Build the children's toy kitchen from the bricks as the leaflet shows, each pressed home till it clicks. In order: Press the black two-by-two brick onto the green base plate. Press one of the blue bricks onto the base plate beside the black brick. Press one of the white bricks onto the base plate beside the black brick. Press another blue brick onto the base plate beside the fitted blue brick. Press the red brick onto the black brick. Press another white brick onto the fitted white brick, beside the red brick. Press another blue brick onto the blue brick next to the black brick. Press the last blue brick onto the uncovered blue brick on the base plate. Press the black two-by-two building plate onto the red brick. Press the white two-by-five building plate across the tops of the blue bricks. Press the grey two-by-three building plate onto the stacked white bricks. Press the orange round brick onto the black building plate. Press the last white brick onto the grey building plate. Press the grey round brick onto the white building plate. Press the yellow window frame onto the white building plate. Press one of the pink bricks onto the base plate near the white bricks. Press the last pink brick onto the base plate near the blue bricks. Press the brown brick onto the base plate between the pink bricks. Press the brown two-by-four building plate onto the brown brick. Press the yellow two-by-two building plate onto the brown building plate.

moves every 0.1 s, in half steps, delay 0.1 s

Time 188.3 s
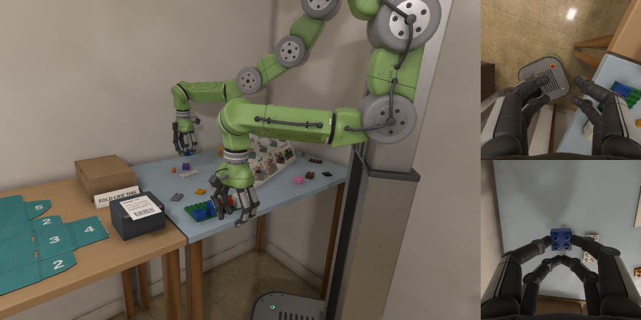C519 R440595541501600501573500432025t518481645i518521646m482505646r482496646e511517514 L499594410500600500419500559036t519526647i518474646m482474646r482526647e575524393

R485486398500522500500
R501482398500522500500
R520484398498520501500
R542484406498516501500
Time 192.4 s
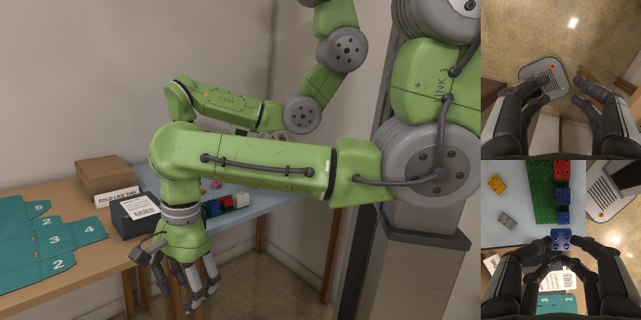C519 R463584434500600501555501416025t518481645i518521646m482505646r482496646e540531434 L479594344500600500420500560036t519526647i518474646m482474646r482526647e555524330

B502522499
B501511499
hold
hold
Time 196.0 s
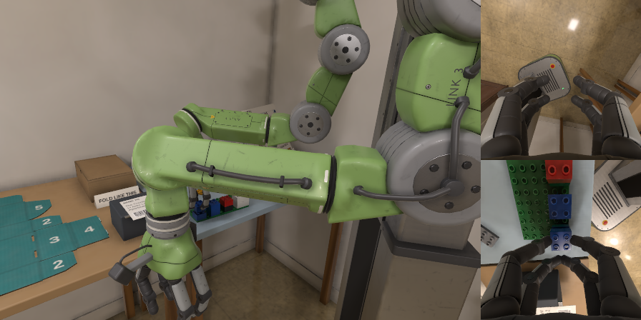C519 R469602438500600500557500418025t518480646i518521646m482505646r482496646e544534424 L477594338500600500420500560036t519526647i518474646m482474646r482526647e552524320

R502504499
R500504500
R501502502
R499500503
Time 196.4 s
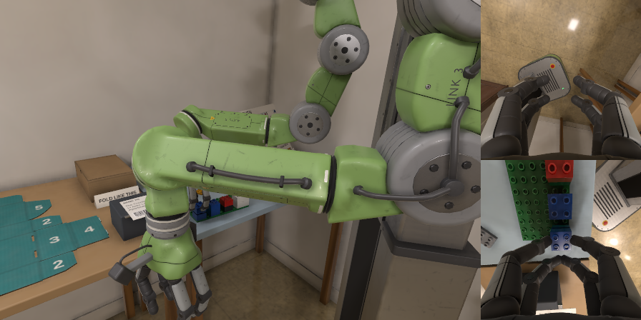C519 R469603438500600500557500418025t518480646i518521646m482505646r482496646e544534424 L477594338500600500420500560036t519526647i518474646m482474646r482526647e552524320

R500500500
R499500498
R501502497
R503502498
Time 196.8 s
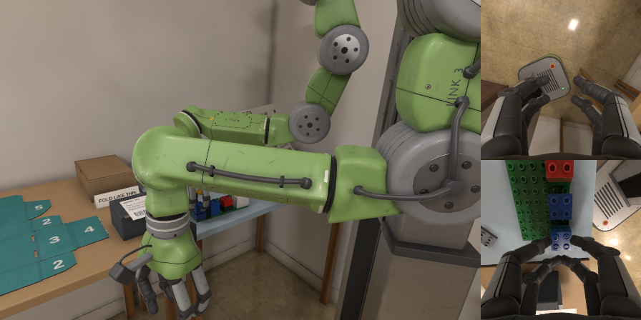C519 R469603438500600500557500418025t518480646i518521646m482505646r482496646e544534424 L477594338500600500420500560036t519526647i518474646m482474646r482526647e552524320

hold
R504502502
R501508502
R500512500
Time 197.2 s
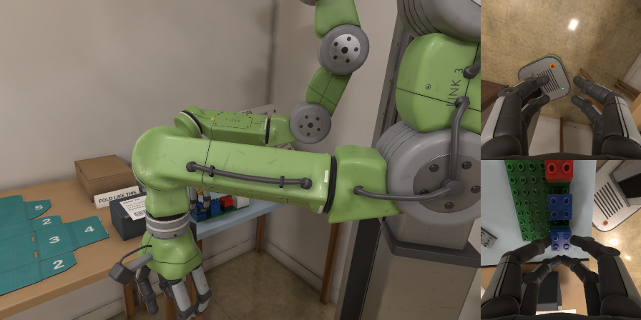C519 R469604438500600500557500418025t518480646i518521645m482505646r482496646e544534424 L477594337500600500420500560036t519526647i518474646m482474646r482526647e552524320

R500516500
R500518500
R500516500
Rt500527487i500461480
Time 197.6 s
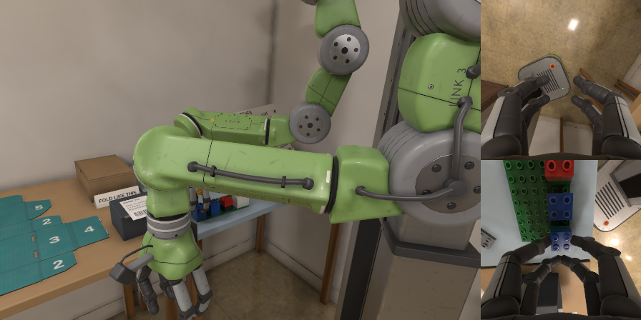C519 R469605438500600501557501418025t519481645i518521645m482505646r482496646e544534424 L477594337500600500420500560036t519526647i518474646m482474646r482526647e552524320

hold
hold
R502508499t500514495i500478493m500479489r500521489
R502500499t500499500i500499500m500499500r500501500
R500498500t500499500i500501500m500501500r500499500
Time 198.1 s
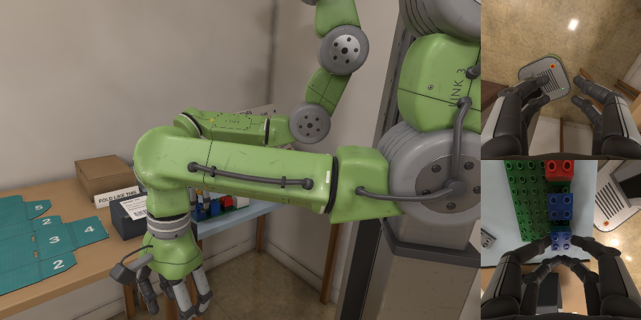C519 R469604438501600501557500418026t519479646i518522646m482506646r482495646e544534424 L477594337500600500420500560036t519526647i518474646m482474646r482526647e552525320

R500498500t500499500i500501500m500501500r500499500
Rt500499500i500501500m500501499r500499499
Rt500498500i500501500m500502499r500498499
Rt500491500i500508500m500511500r500489500
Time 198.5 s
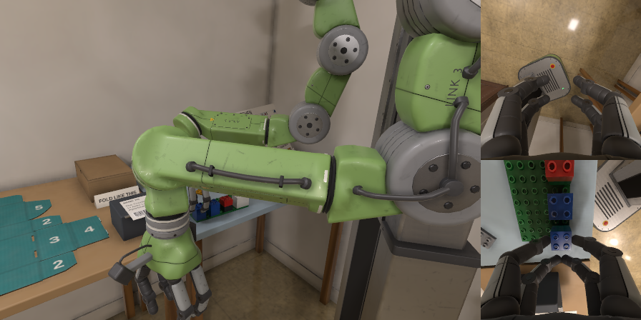C519 R469604438500600500557500418031t519477646i518524646m482508646r482492646e544534424 L477594338500600500420500560036t519526647i518474646m482474646r482526647e552524320

Ri500509500m500517500r500483500
Rt500495501i500506501m500516501r500483501
Rt500500501i500501500
Rt500503500i500497500m500505500
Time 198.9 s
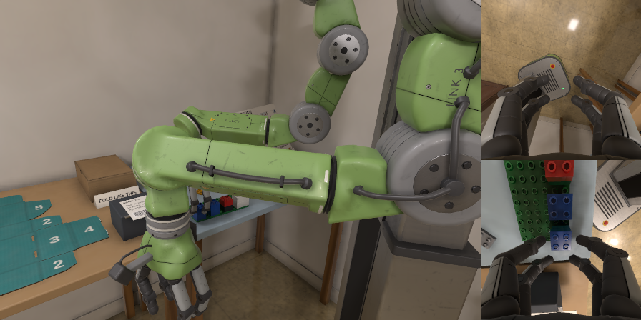C519 R469604438500600500557500418046t519470646i518532646m482523647r482477647e544534424 L477594338500600500420500560036t519526647i518474646m482474646r482526647e552524320

Rt500504500i500496500r500498500
Ri500496500 L500500500
R500492500 L492498502
R500482500 L481498504500498500500
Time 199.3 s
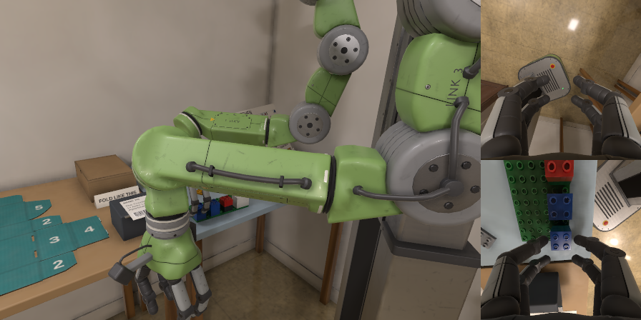C519 R469604438500600500557500418038t519474647i518527646m482526646r482474647e544534424 L476594338500600500420500560036t519526647i518474646m482474646r482526647e551525321

R500466500 L462496506
R500450500500498500500 L443494510500496500500
R500442500500488500500 L424492513500494500500
R500442500500478500500 L406490514500492500500
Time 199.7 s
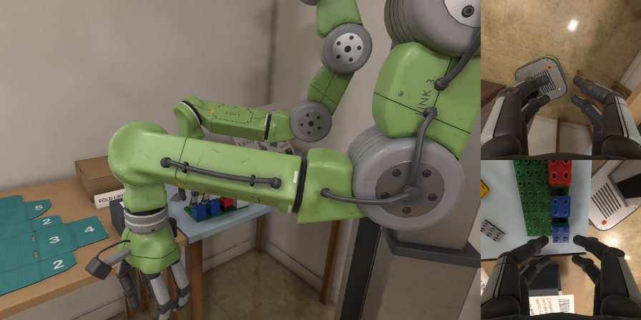C519 R469594438500600500560500420037t519474647i518527646m482526646r482474647e545533424 L464593340500600500418500557036t519526647i518474646m482474646r482526647e539528323

R502452499500472500500 L397488515500492500500
R500462500500468500500 L393486508500492500500
R500470500501468497500 L397486487501492502500
R500474500499470498500 L406488463501492502500
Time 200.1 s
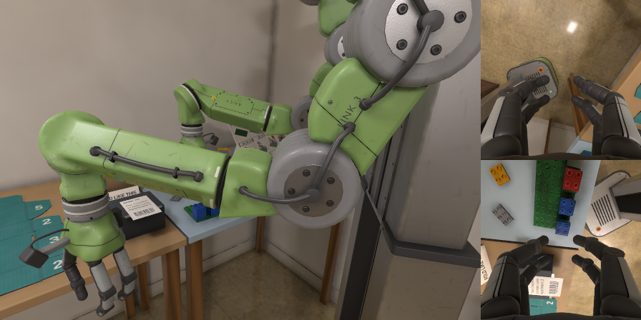C519 R469586438499600500575501433037t519474647i518527646m482526646r482474647e545531423 L444591341500600500415500553036t519526647i518474646m482474646r482526647e522531327

R503478501500476500500 L426488435500492500500
R504482500500482500500 L450486411498492501500
R503486498500486500500 L476486398499492503500
R503492498500492500500 L497488393499492503500
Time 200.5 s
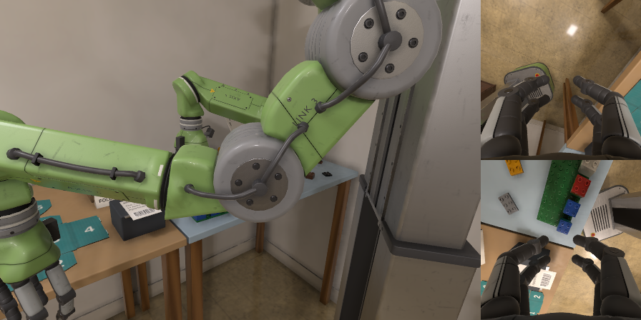C519 R469581438500600500585500448037t519474647i518527646m482526646r482474647e544529424 L429588323500600501412500547036t519526647i518474646m482474646r482526647e506529327

R502494499500496500500 L521488394498492501500
L540488399498492501500
L558488410498492501500
L571488416497492499500
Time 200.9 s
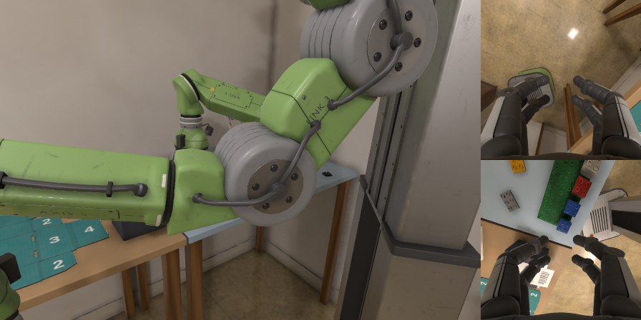C519 R469580438500600500586500450037t519474647i518527646m482526646r482474647e544529424 L436586301499600501409499541036t519526647i518474646m482474646r482526647e510528325

L578488419499492498500
R503500501 L580488422499492498500
L581488424497492499500
L581490424497492499500
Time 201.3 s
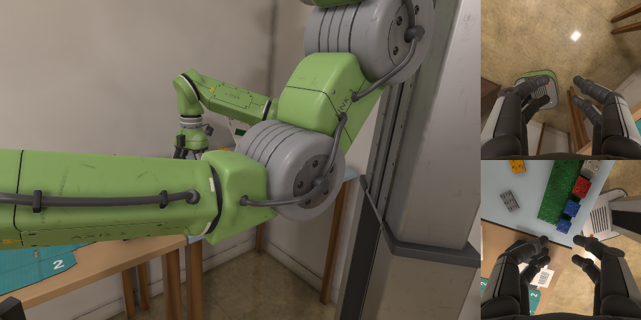C519 R469580438500600500586500449037t519474647i518527646m482526646r482474647e544529424 L453583283499600501407499536036t519526647i518474646m482474646r482526647e516527326

L581490424499492498500
L582488423499492498500
L581488424499492498500
L580488422499492498500
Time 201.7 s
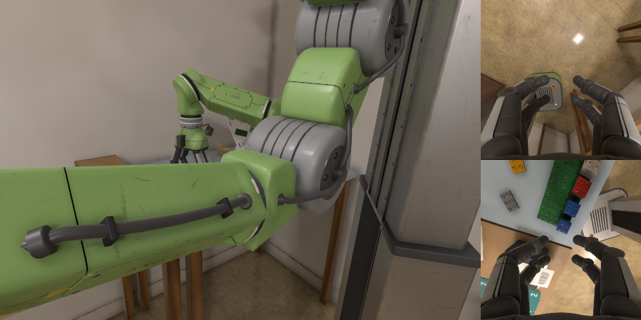C519 R469580438500600500586500449037t519474647i518527646m482526646r482474647e544529424 L470581267499600501405499530036t519526647i518474646m482474646r482526647e518526326

L580488422499492498500
L581488424499492498500
L578488432497494499500
L575490442497494499500
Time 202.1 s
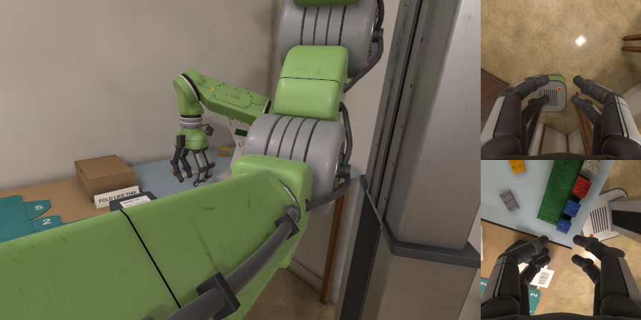C519 R469580438500600500586500449037t519474647i518527646m482526646r482474647e544529424 L487578251499600501403499524036t519526647i518474646m482474646r482526647e516525321

L564492455499494498500
L552492467499496498500
L538494478499498498500
L525496487499498498500
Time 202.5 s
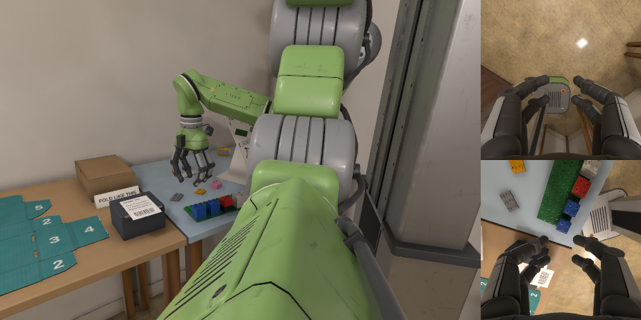C519 R469580438500600500586500449037t519474647i518527646m482526646r482474647e544529424 L498577243499600501402499521036t519526647i518474646m482474646r482526647e516523316

L513498495
L506498499
hold
hold
hold
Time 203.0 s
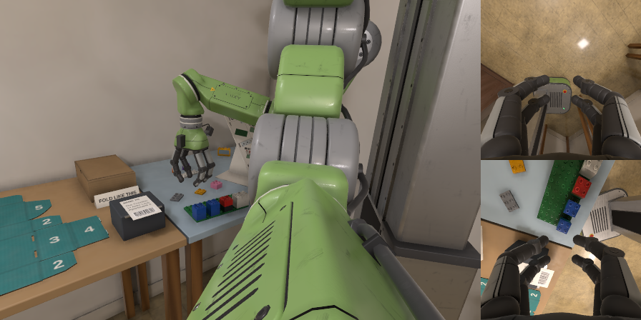C519 R469580438500600500586500449037t519474647i518527646m482526646r482474647e544529424 L500577242500600501402500521036t519526647i518474646m482474646r482526647e516523316

hold
hold
R502500503
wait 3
B500499498
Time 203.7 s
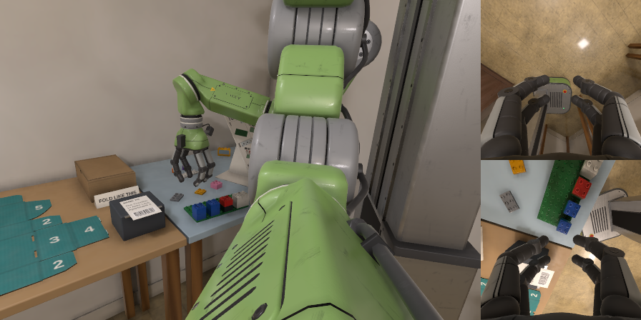C519 R469580438500600500586500449037t519474647i518527646m482526646r482474647e544529424 L500577242500600501402500521036t519526647i518474646m482474646r482526647e516523316

B501496491
L502498503 B502493482
B503490473
B503486463
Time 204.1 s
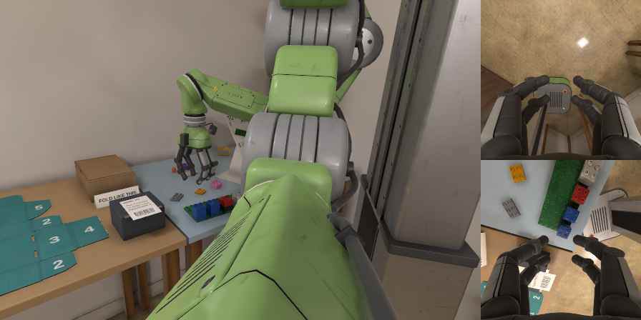C519 R472580444500600500584500445037t519474647i518527646m482526646r482474647e546529427 L494577247500600501403500525036t519526647i518474646m482474646r482526647e514523321

B504482455
B505479447
B505477440
B505475434
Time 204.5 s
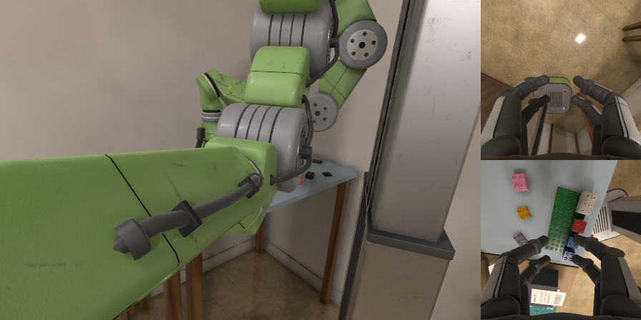C519 R485580464500600500574500433037t519474647i518527646m482526646r482474647e555529435 L475577266500600501408500540036t519526647i518474646m482474646r482526647e506523336

B505473429
B506472425
B506470421
B506469419
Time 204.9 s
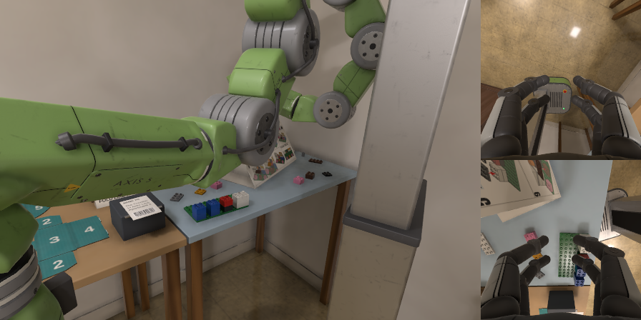C519 R504580486500600500560500420037t519474647i518527646m482526646r482474647e566529442 L456577293500600501418500557036t519526647i518474646m482474646r482526647e501523352

B506469418
B506470419
B506470421
B506470423
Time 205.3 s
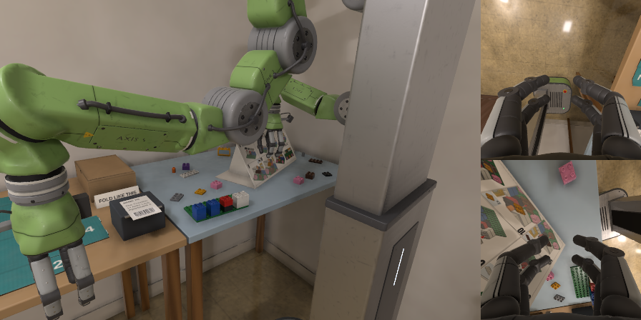C519 R534581507500600500538500408037t519474647i518527646m482526646r482474647e583529450 L441577332500600500434500575036t519526647i518474646m482474646r482526647e499523378

B506472427
B505474432
B505476438
B504479444
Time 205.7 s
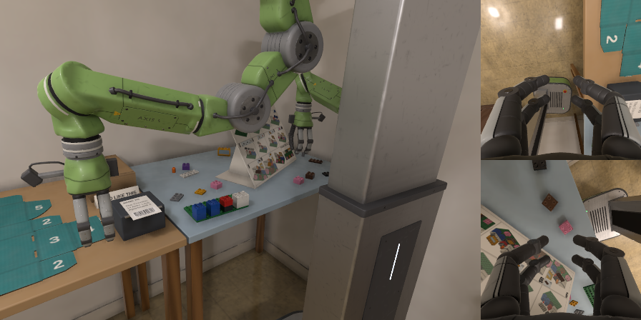C519 R568581520500600500515500401037t519474647i518527646m482526646r482474647e604529453 L436577372500600500454500589036t519526647i518474646m482474646r482526647e503523406

B504482452
B504485460
B503488469
B502492478
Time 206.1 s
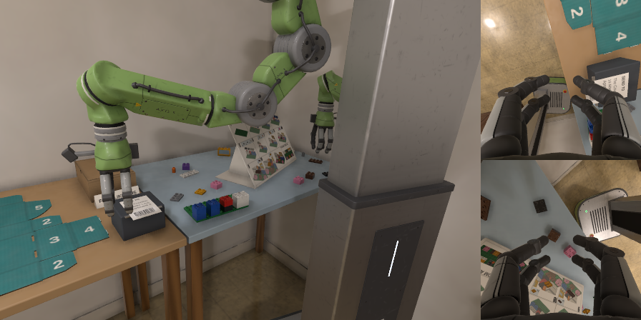C519 R587580524500600500503500400037t519474647i518527646m482526646r482474647e614529452 L437577393500600500466500594036t519526647i518474646m482474646r482526647e508523419

B501496487
hold
hold
hold
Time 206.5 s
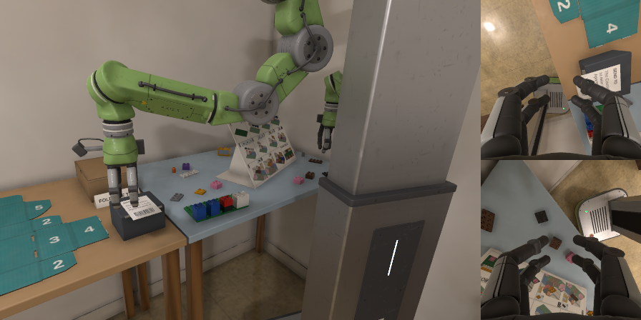C519 R590580524500600500501500400037t519474647i518527646m482526646r482474647e616529452 L437577397500600500468500595036t519526647i518474646m482474646r482526647e509523421

hold
hold
hold
hold
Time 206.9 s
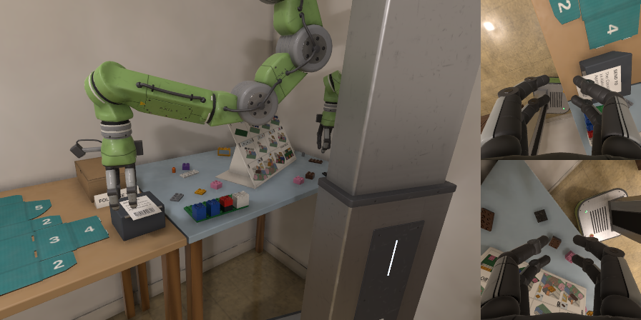C519 R589580524500600500501500400037t519474647i518527646m482526646r482474647e615529452 L437577397500600500468500595036t519526647i518474646m482474646r482526647e509523421

hold
hold
hold
hold
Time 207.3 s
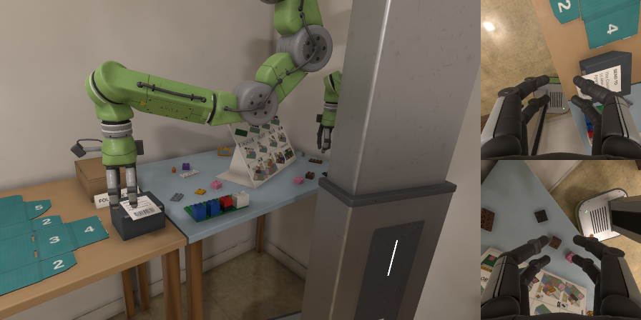C519 R589580524500600500501500400037t519474647i518527646m482526646r482474647e616529452 L437577397500600500468500595036t519526647i518474646m482474646r482526647e509523421

hold
R500500500
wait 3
Rt500497501i500502501m500503501r500497501
Rt500486503i500513503m500514503r500486503
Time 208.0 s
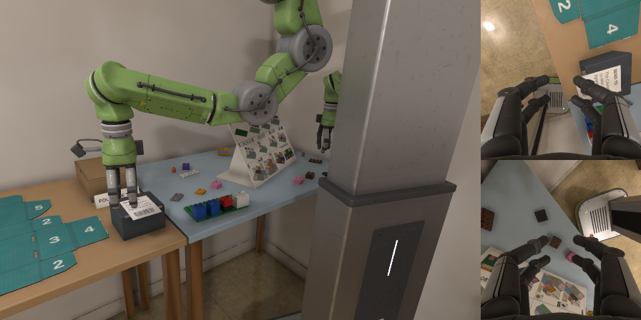C519 R589580524500600500501500400037t519474647i518527646m482526646r482474647e616529452 L437577397500600500468500595036t519526647i518474646m482474646r482526647e509523421

Rt500469504i500530504m500531504r500469504
Rt500462501i500539501m500537501r500460500
Rt500468497i500535497m500535497r500465496
Rt500481496
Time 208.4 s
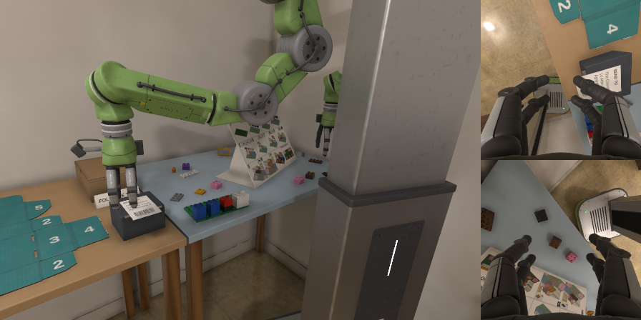C519 R589580524500600500501500400114t519435649i518565650m482563650r482435649e616529452 L437577397500600500468500595036t519526647i518474646m482474646r482526647e509523421

Rt500490497r500491497
hold
hold
Rt500501500
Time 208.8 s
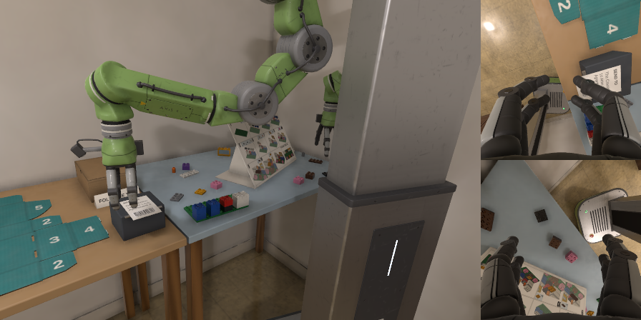C519 R589580524500600500501500400126t519425647i518574647m482574647r482426647e616529452 L437577397500600500468500595036t519526647i518474646m482474646r482526647e509523421

Lt500503501i500497501m500497501r500503501
Lt500514503i500486503m500486503r500514503
Lt500529504i500469504m500469504r500531503
Lt500537501i500460501m500460501r500541500
Lt500531497i500465497m500465497r500535497
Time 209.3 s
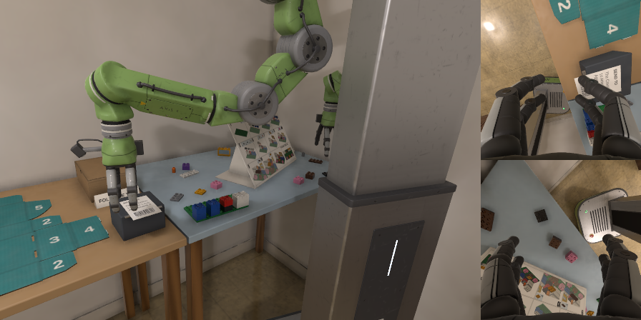C519 R589580524500600500501500400126t519426647i518574647m482574647r482426647e616529452 L437577397500600500468500595063t519540650i518461650m482461650r482539650e509523421

Lt500519496r500521496
Lt500511497
hold
hold
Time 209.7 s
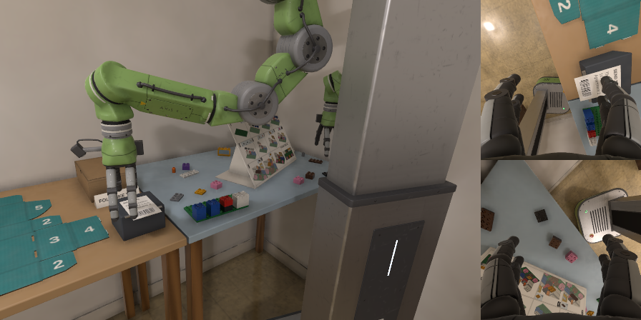C519 R589580524500600500501500400126t519427647i518574647m482574647r482426647e616529452 L437577397500600500468500595126t519574647i518427647m482427647r482573647e509523421

Lt500499500
Rt500505500i500495500m500495500r500506500 Lt500492500i500505500m500505500r500495500
Rt500511500i500489500m500489500r500511500 Lt500487500i500511500m500511500r500489500
R502502500t500511500i500489500m500489500r500512500 L498498498t500489500i500511500m500511500r500489500
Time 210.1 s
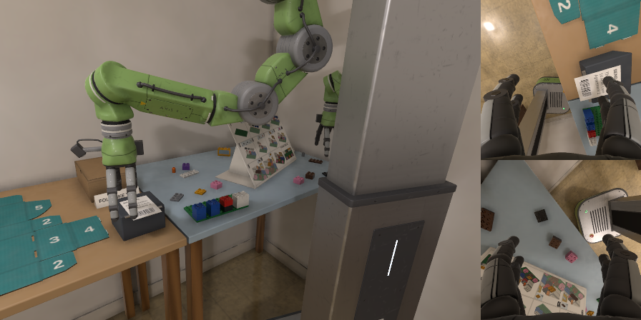C519 R589580524500600500501500400126t519428647i518573647m482573647r482428647e616529452 L437577397500600500468500595126t519572647i518428647m482427647r482573647e509523421

R504504502500498500500t500509499i500490499m500490499r500511499 L492498496t500491499i500511499m500510499r500490499
R504506502t500506499i500490499m500490499r500511499 L482500492t500494499i500511499m500510499r500490499
R502506504500498500500t500505500i500489500m500490500r500512500 L472500490t500495500i500511500m500511500r500489500
R502508506500498500500t500506500i500488500m500489500r500513500 L470498490t500495500i500512500m500512500r500488500
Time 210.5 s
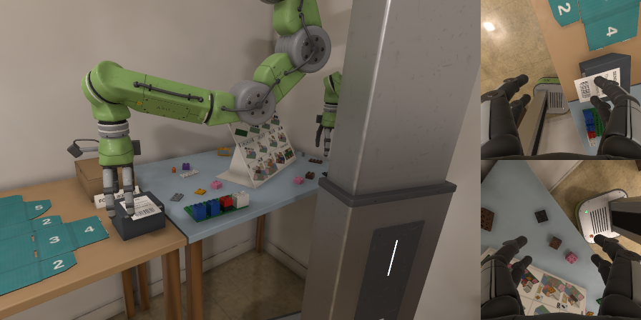C519 R590582524500600500502500400099t519442646i518557646m482557647r482445646e615529452 L434577396501600500468500595097t519558646i518445646m482443647r482556647e505523419

R504510506500496500500t500507500i500487498m500488499r500513495 L476498490t500494500i500513496m500512498r500488498
R506512508500496500500t500508500i500488494m500489496r500512491 L484498494t500492500i500512493m500511495r500488494
R506516508500496500500t500508500i500487488m500488490r500513485 Lt500492500i500513487m500512488r500488488
R508518510502494500500t500508499i500488486m500487485r500512489 L500498500t500491499i500512488m500513486r500487486
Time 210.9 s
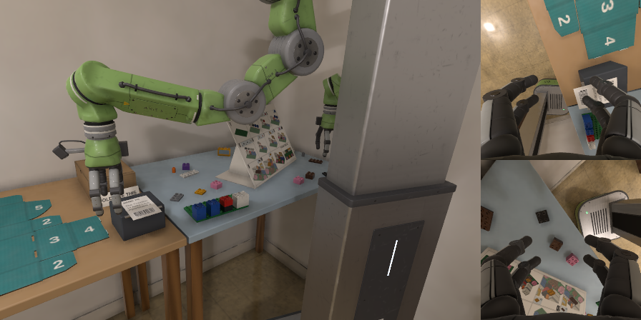C519 R590584526500600500504500400075t519450647i518541643m482542644r482461640e615530454 L429577394501600500468500595074t519550646i518460642m482458643r482541643e501522418

R508518510502494502500t500509495i500489490m500489488r500511493 Lt500491495i500511491m500511489r500489490
R508520512500494502500t500509491i500490495m500490493r500510498 Lt500491491i500509496m500511494r500489495
R508522512500492500500t500510488i500490499m500490498r500506499 Lt500490487i500502498m500503498r500497498
R508522514500492500500t500511488i500494499m500494499r500506499 Lt500489489i500504500m500505500r500496500
